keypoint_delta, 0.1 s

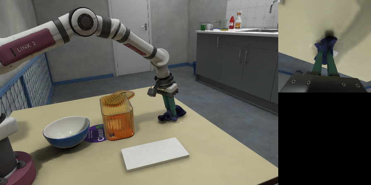R 110 361 708, 20 96 17, -68 1 73, 12. Camera 1134, -2 35 94, 100 7 0

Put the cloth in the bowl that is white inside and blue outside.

R482503518494500505502500496
